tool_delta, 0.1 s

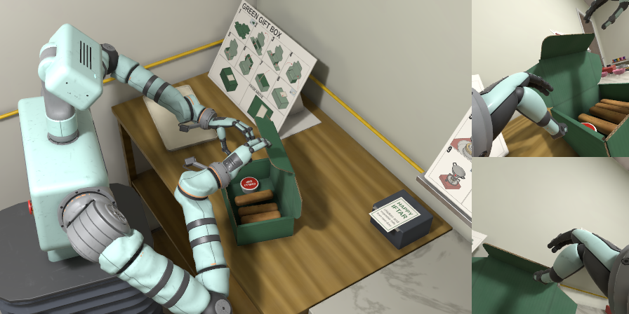R 36 1090 1168, 56 49 67, 62 -79 6, 55, tips 12 6 104, 18 74 106, 4 73 106. L -7 1249 1362, 48 63 -61, -79 61 0, 65, tips 7 5 101, 18 -73 105, 4 -73 106. Base. Camera 1372, -1 69 73, 100 2 0

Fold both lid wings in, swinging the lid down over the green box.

R465502482506507515501t500499500i500500499m500500500 L479500477501505485492t505491504i500500500m500500500 B500500500
